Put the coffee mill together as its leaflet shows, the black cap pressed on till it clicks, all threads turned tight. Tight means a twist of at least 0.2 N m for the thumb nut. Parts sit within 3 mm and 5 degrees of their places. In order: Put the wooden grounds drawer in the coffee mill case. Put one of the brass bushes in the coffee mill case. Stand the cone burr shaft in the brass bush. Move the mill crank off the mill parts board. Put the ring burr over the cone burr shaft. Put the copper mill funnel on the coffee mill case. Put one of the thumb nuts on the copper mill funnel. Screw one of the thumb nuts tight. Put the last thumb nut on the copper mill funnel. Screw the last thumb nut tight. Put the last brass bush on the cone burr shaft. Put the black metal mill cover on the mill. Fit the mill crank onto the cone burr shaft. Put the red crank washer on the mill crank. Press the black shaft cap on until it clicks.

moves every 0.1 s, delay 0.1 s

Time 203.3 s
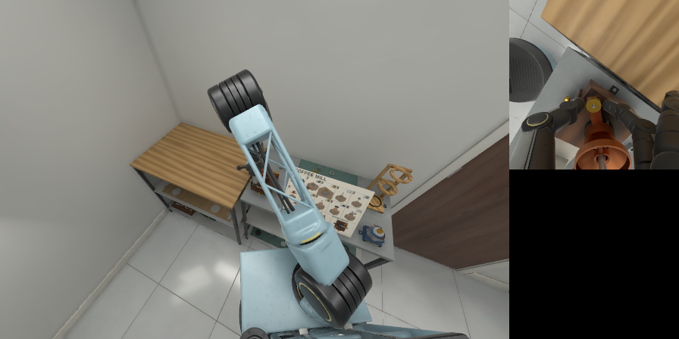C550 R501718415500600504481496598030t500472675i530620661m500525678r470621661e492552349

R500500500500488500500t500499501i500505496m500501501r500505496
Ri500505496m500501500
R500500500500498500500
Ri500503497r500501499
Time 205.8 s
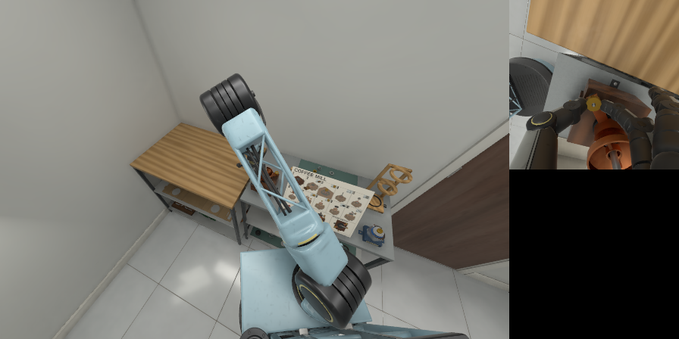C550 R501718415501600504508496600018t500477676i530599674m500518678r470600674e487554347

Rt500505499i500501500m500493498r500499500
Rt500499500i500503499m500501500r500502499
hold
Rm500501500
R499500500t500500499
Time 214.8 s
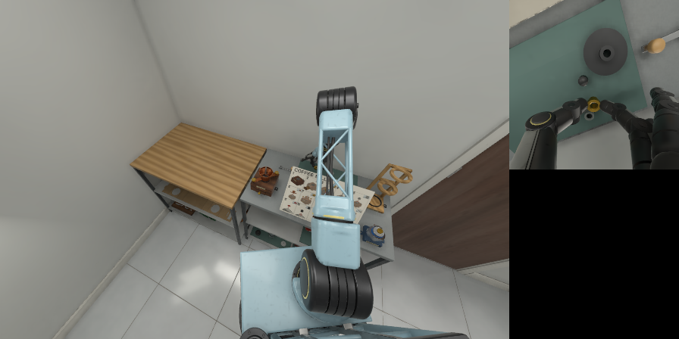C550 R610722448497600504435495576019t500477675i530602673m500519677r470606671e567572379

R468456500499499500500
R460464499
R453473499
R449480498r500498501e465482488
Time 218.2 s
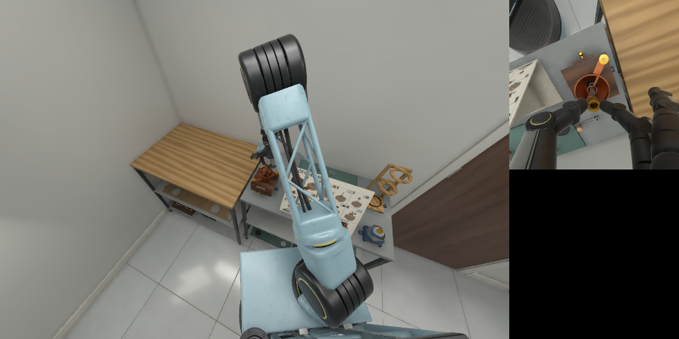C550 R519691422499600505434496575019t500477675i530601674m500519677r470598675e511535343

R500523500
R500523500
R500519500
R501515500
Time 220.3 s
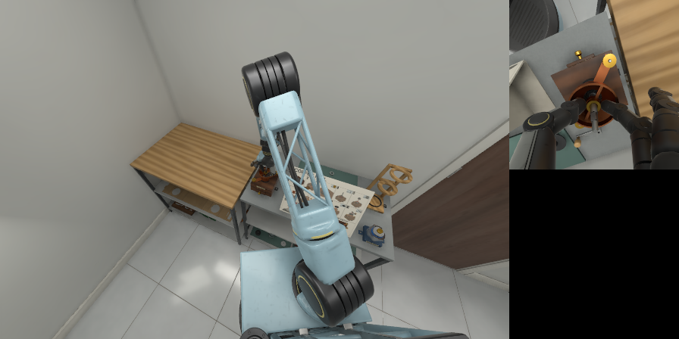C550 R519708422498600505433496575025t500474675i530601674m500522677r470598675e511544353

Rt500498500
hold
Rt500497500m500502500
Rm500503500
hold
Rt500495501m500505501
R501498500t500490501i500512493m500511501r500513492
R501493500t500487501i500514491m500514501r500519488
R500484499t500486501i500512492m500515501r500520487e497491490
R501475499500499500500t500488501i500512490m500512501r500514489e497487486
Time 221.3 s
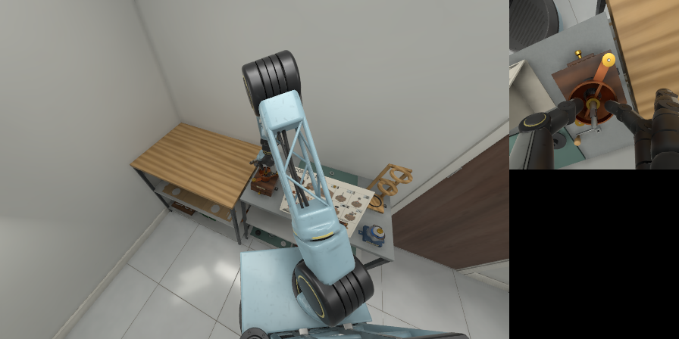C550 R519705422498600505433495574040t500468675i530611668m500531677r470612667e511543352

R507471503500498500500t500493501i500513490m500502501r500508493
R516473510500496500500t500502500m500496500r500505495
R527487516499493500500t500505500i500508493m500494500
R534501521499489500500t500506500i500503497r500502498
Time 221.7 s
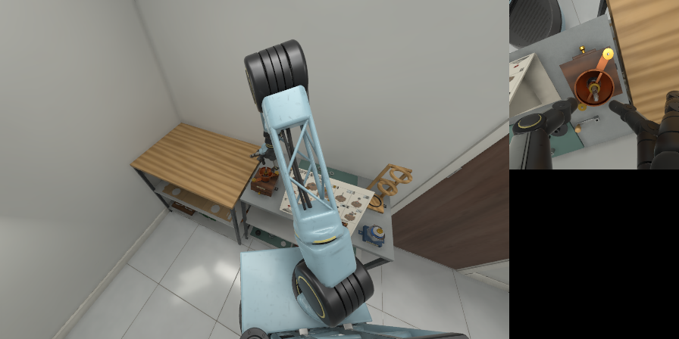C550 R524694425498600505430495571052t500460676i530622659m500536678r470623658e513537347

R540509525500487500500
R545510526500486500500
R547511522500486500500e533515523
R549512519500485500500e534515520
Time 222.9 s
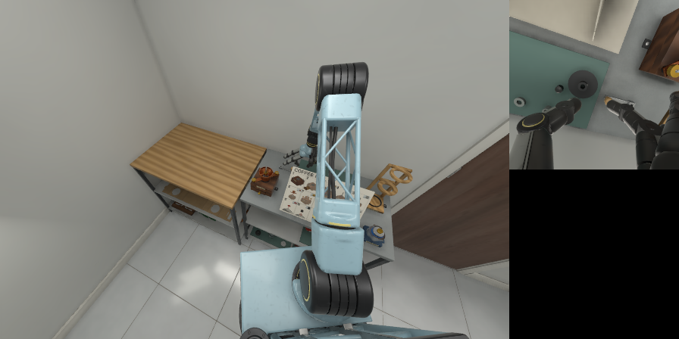C550 R584710438496600501401496513044t500465676i530624657m500533678r470624657e558551367

R515534498500491500500e519522513
R506527499500494500500
R501516499
R500507500501499499500
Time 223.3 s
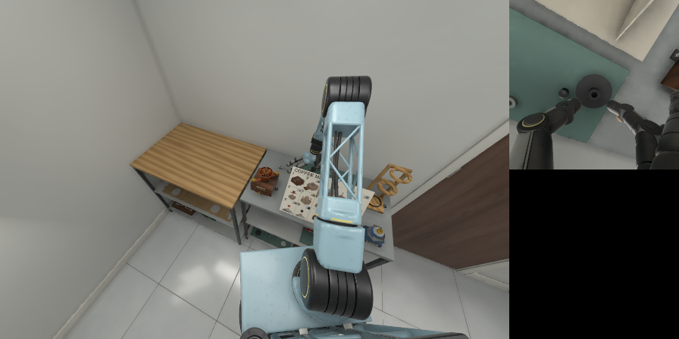C550 R590723437496600499400496500044t500465676i530624657m500533678r470624657e567561372

hold
R500501500
hold
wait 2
R499502500
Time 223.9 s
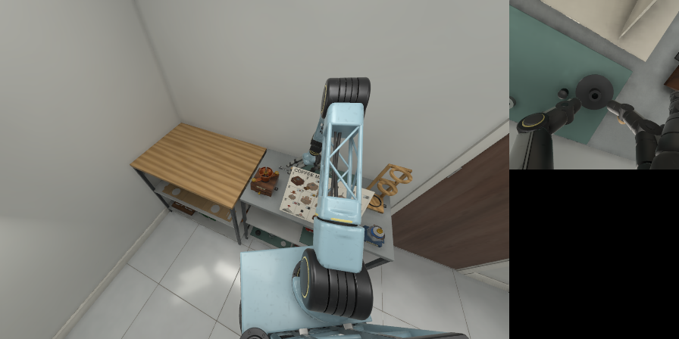C550 R591725438496600500400496499044t500465676i530624657m500533678r470624657e568562373

R498505500
R497512500
R497517501500500501500
R499520501
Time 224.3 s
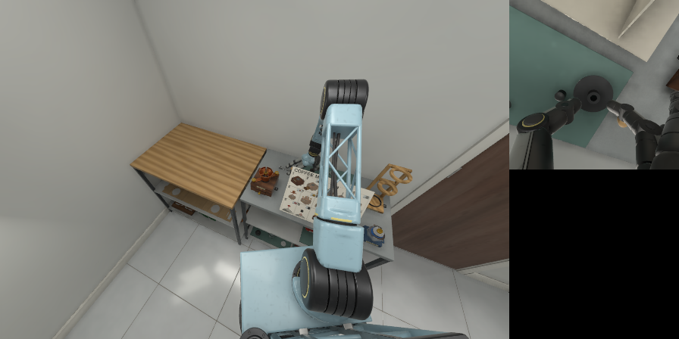C550 R590728438496600500400496499044t500465676i530624657m500533678r470624657e568564374

R500518500
R500513499
R500506500
hold
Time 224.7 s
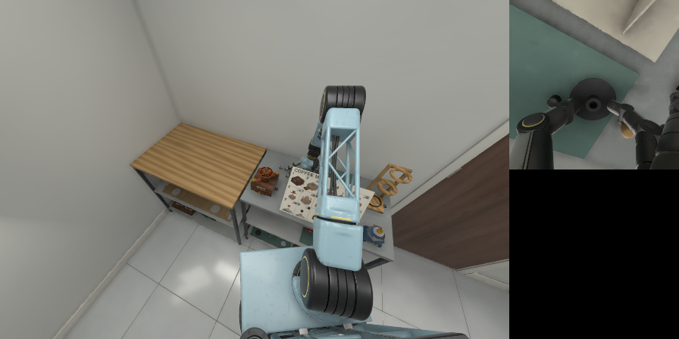C550 R590735438496600500400496500044t500466676i530624657m500533678r470624657e570569377

hold
Rt500503500m500497500
Rt500506500m500493500
Rt500510500m500490500
Rt500504500m500497500
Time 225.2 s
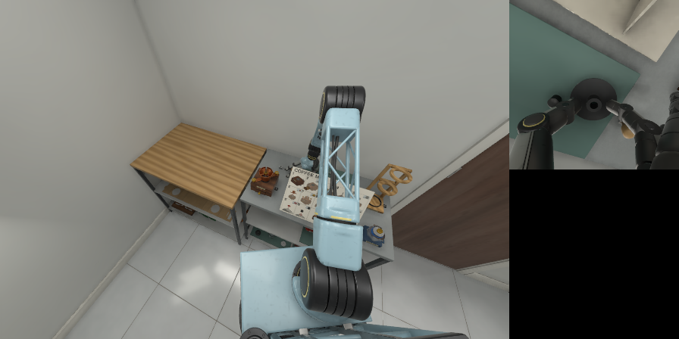C550 R590735438496600500400496500040t500467676i530624657m500530678r470624657e569569377

Rt500503499i500499501m500495498r500499502
Rt500507498i500494505m500490497r500496504
Rt500510497i500493506m500485495r500493506
Ri500492506r500493506
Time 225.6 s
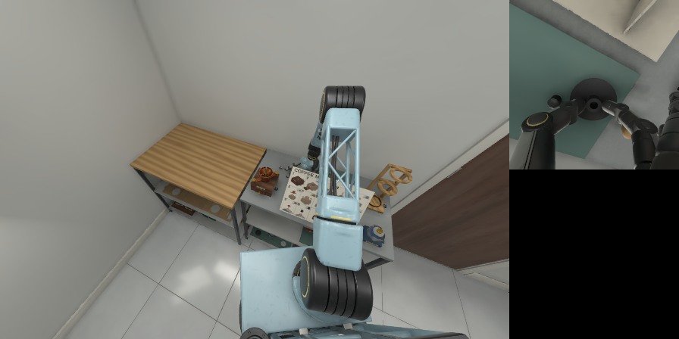C550 R590735438496600500400496499026t500473675i530623658m500523677r470624658e569569377

Ri500492506m500489497r500492506
Ri500492506r500492506
Ri500492505r500492506
Rt500508498i500492505m500488496r500492505
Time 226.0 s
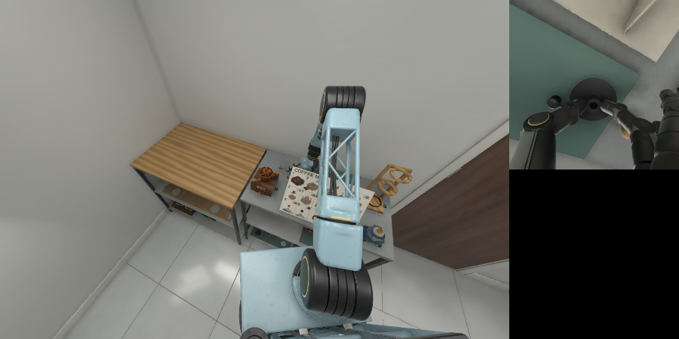C550 R590735438496600500400496500022t500475675i530613666m500521677r470614666e570570377

Ri500492505r500492505
R500499500i500492505r500492505
R499496500i500492504r500492504
R500486500i500493503
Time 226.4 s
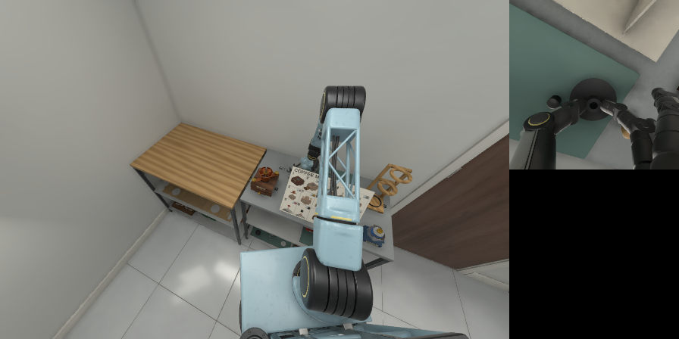C550 R590735438496600500400496500022t500475675i530603672m500521677r470605672e570569377

R500473500
R500459500500501500500i500496502r500496502e490473486
R499450499
R496446499
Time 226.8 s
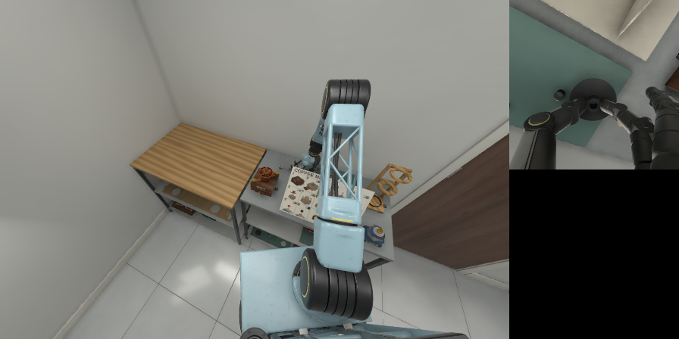C550 R589724438496600500400496500022t500475675i530596675m500521677r470598675e568562373

R493446498
R485448497499501500500
R476452495e476469477
R466459493499501500500
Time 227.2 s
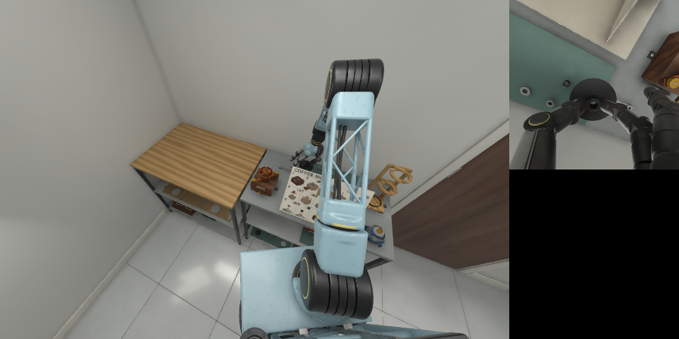C550 R586701437496600501400496501022t500475675i530594677m500521677r470595676e563546363

R458467491500501500500
R452477490
R449486489499501500500
R447493489
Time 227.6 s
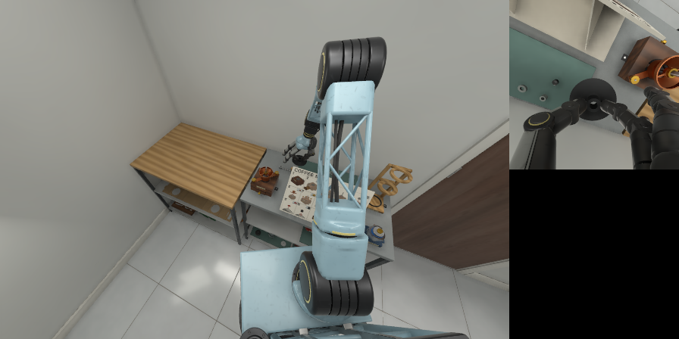C550 R569687433496600501400496502022t500475675i530594677m500521677r470595676e552535353

R446498488499501500500e470493491
R446499488e470494491
R445500488500501501500e472495491
R448500488
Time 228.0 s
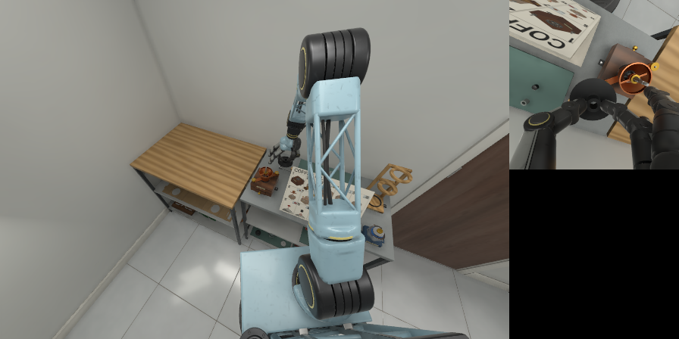C550 R546685428496600501400496504022t500475675i530594677m500521677r470595676e539532349

R451500489
R458500491
R467500493500501500500
R480501495
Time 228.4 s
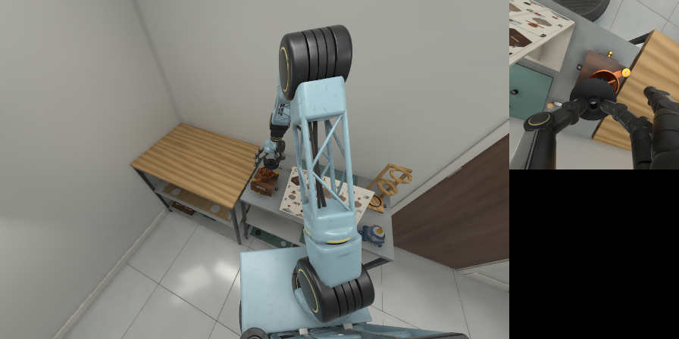C550 R525685423496600501400496504022t500475675i530594677m500521677r470595676e529530345

R491503497
hold
hold
R500500500
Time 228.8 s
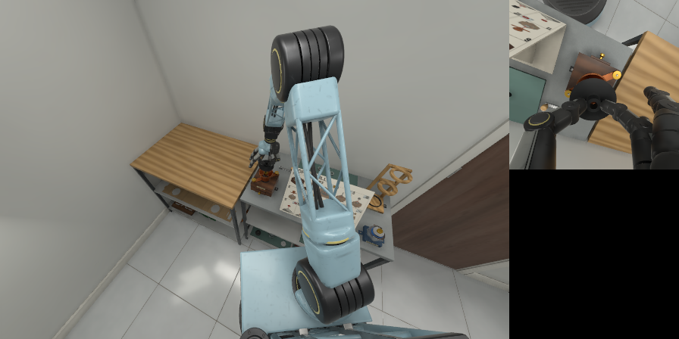C550 R520687422496600501400496506022t500475675i530594677m500521677r470595676e526531344

R500500500
hold
hold
hold
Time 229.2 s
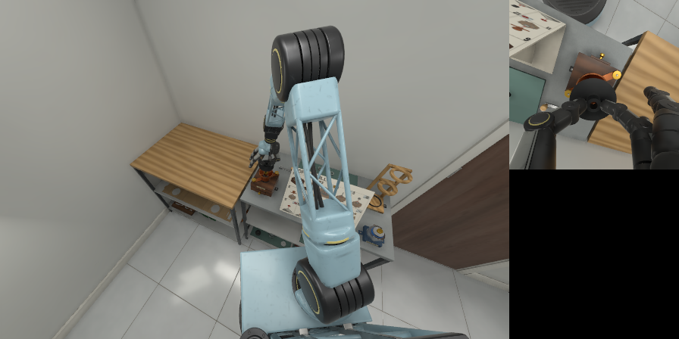C550 R520687422496600501400496505022t500475675i530594677m500521677r470595676e526531344

hold
R500501500
R500502500
R500505500
R500508500
R500513500
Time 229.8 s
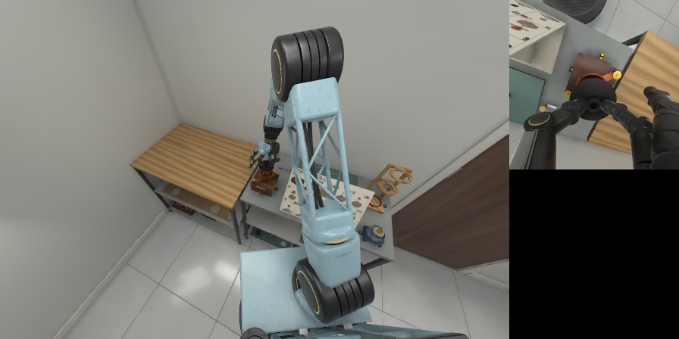C550 R520688422496600501400496505022t500475675i530594677m500521677r470595676e526531345

R500517500
R501520500
R501520500e497511511
R500518500e497510510
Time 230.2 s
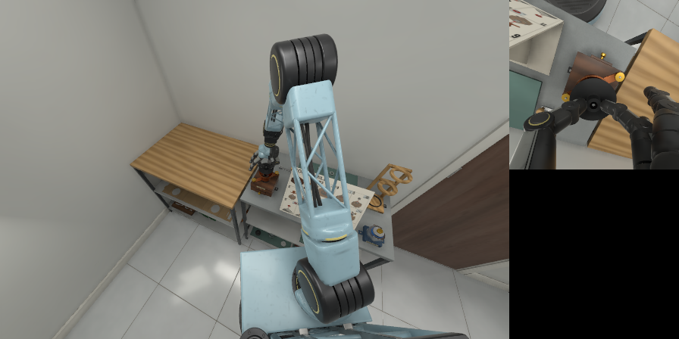C550 R520695422496600501400496505022t500475675i530594677m500521677r470595676e526535349

R499514500e499508508
R500510500e500506506
R501507500e500504504
R500503500e500502502
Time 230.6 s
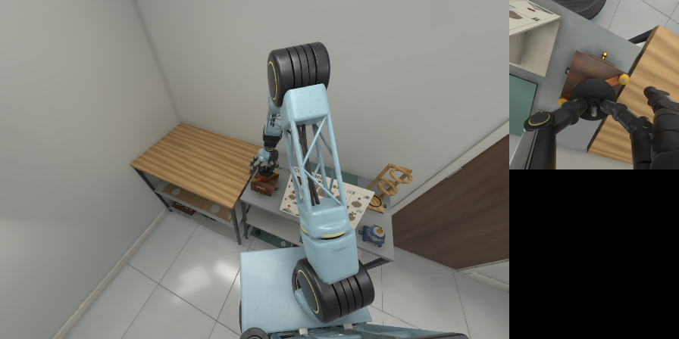C550 R520702422496600501400496505022t500475675i530594677m500521677r470595676e525539353

R500501500e500501500
hold
hold
hold
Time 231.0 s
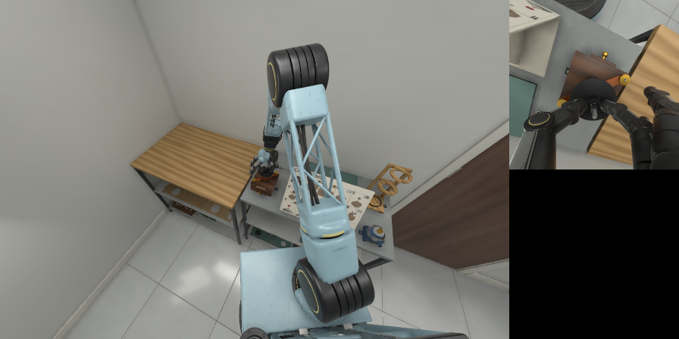C550 R520702422496600501400496505024t500475675i530594677m500522677r470595676e525539353

Rt500504499m500494498
Rt500499500m500499500
Rm500501500
Rt500499500
Rt500499500m500501500
Rt500498500
Rt500495500m500504500
hold
Rt500495500m500502500
hold
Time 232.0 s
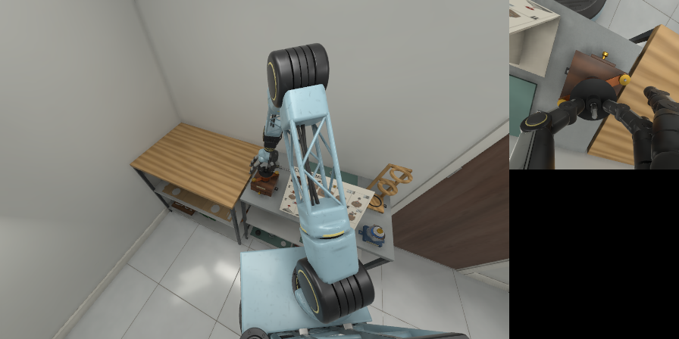C550 R520702422496600501400496505032t500471675i530594677m500526677r470595676e525539353

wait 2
R500498500
R500493499
R500483499t500500501i500510495m500501500r500510495
R501475500500501500500i500519490m500502501r500517491
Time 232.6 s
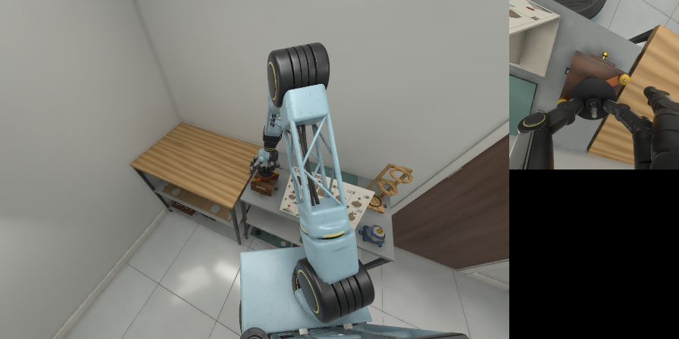C550 R520701422496600501400496505034t500468675i530594677m500526677r470595676e525538353

R503472504500505500500i500523486m500503501r500518489
R506474508500510500500r500514491
R512484515500516500500i500512491r500510492
R519494522499522500500i500508493m500501500r500510492e496507507
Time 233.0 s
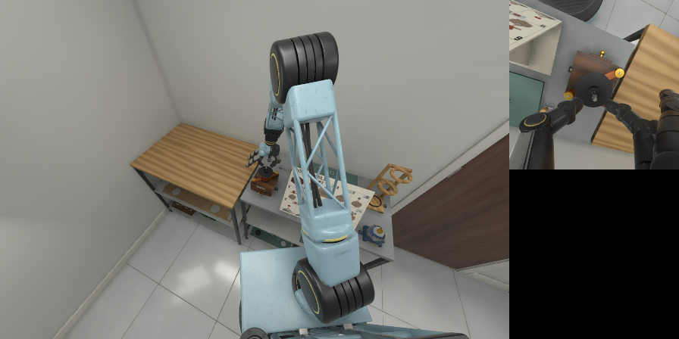C550 R521690424496600502401495513036t500468676i530616664m500528678r470614666e526533347

R525500531499526501500r500507494e495514515
R529501537500529500500i500503497r500505496e497518519
R532501538500530500500e498521520
R531502538500530500500e498523521
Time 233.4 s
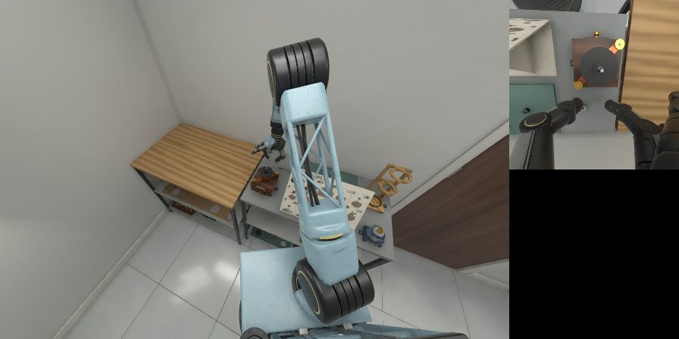C550 R531689436496600503413495548037t500469676i530624658m500529678r470623658e524538352

R528505535500530500500
R525509530501530500500
R521514525501530500500
R518518522501529500500
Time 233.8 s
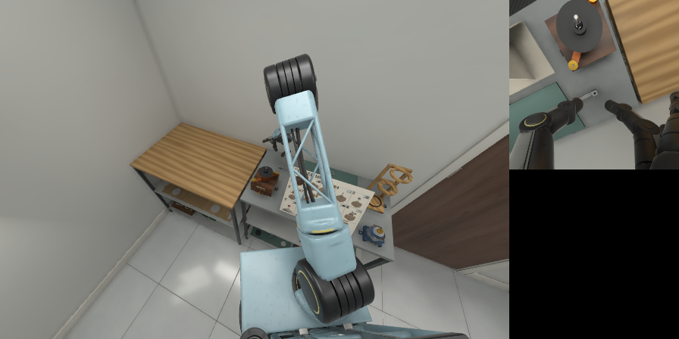C550 R543691451497600503443496582037t500469676i530624657m500529678r470625657e524548361

R515526519500529500500
R513533517500530500500e490535520
R511539512501530500500e488536519
R506543507501529499500
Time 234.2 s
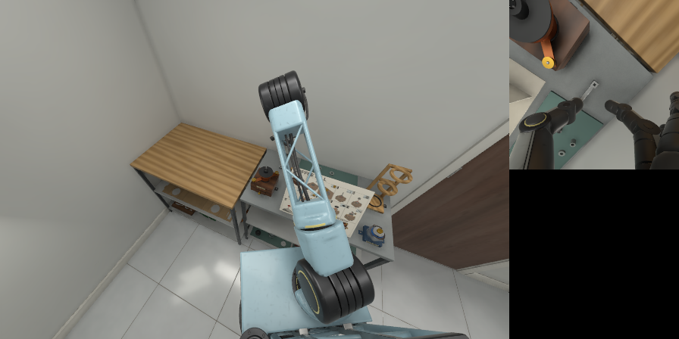C550 R550701460499600503484496599037t500469676i530624657m500529678r470625657e521562370

R503546502501529499500
R501545501501527500500
R500538499501520500500
R500528499501513500500
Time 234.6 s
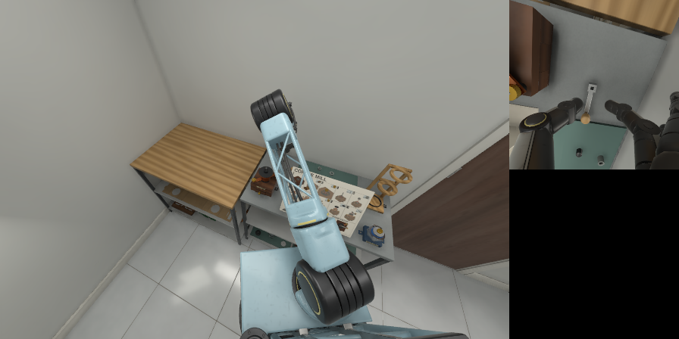C550 R551720462501600504527496596037t500469676i530624657m500529678r470625657e516578377

R500516499501507500500
R500507500
R500502500
hold
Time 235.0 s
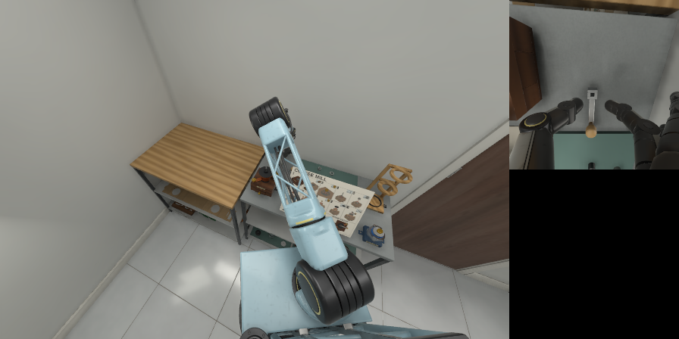C550 R551728462502600504540496592037t500469676i530624657m500529678r470625657e515583379

hold
R500502500
R499505500
R498512500500499500500
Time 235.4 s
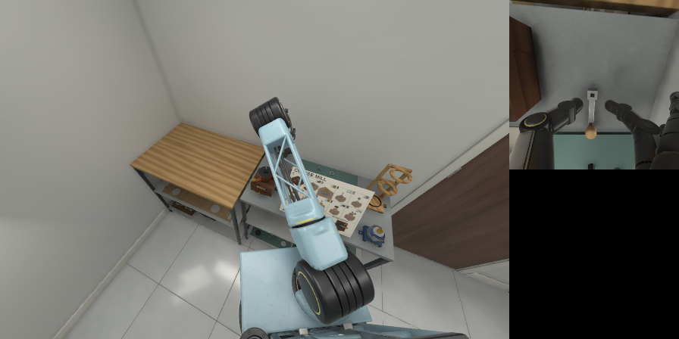C550 R551729462502600504539495592037t500469676i530624657m500529678r470625657e515584379

R498518500
R499521500e499516505
R500520499e500515505
R500513499e501509503
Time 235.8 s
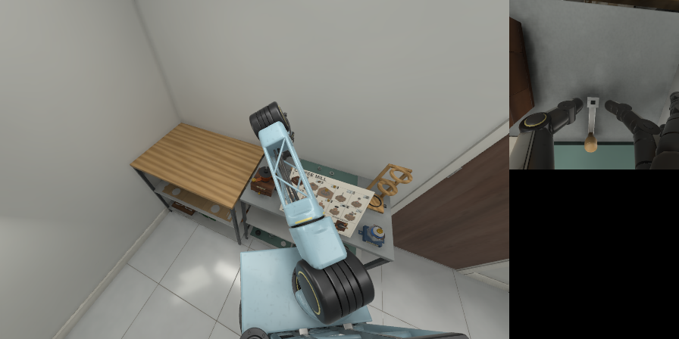C550 R551737462502600504538496592037t500469676i530624657m500529678r470625657e515589381

R500506500e502504502
R500502500e500501500
hold
hold
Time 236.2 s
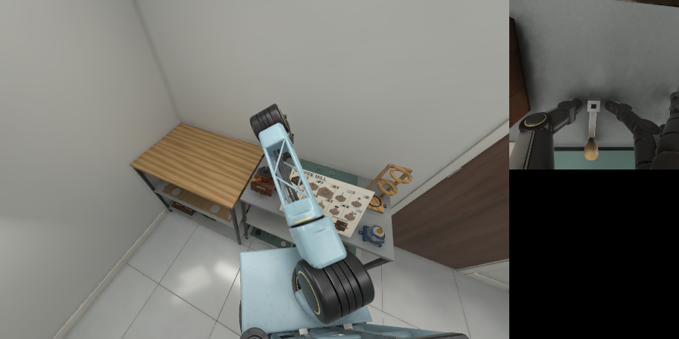C550 R551739462502600504538496592037t500469676i530624657m500529678r470625657e515591382

Rt500499501
Rt500501500m500498500
Rt500504500m500495500
Rt500508500m500492500
Rt500511500m500490500
Rt500503500i500500501m500496499
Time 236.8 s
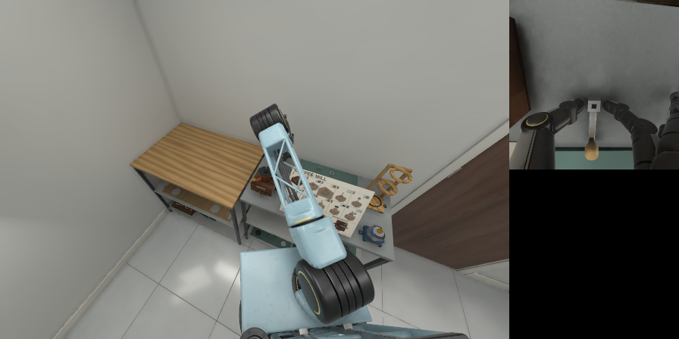C550 R551739462502600504538496592027t500473676i530624657m500524678r470625657e515591382

Rt500509497i500495504m500486495r500497503
Rt500516494i500493506m500475489r500493506
Rt500520492i500490508m500470486r500492507
Ri500494505m500472487r500492506
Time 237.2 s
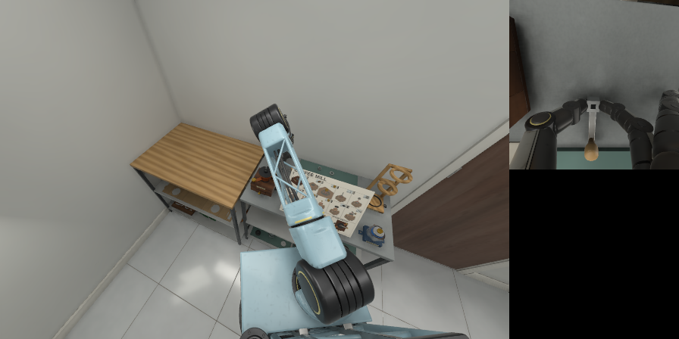C550 R551739462502600504538496592016t500478675i530616664m500517676r470620661e515591382

Ri500496503r500492506
Ri500498501r500492506
Ri500498502r500492505
Ri500498501r500493504
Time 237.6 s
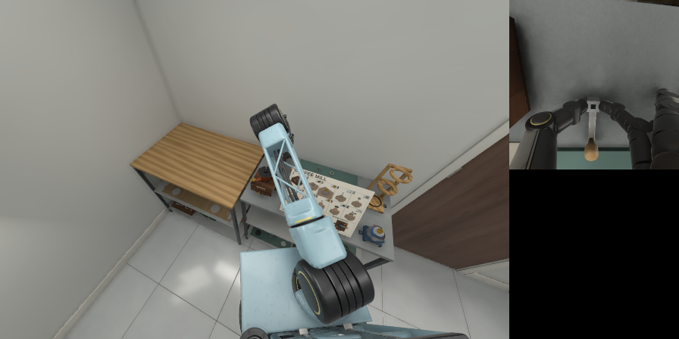C550 R551739462502600504538496592016t500478675i530609669m500517676r470611668e515591382

Ri500497502m500473488r500497502
R500497501i500498501r500494503
R500492500
R500479500500499500500r500496502
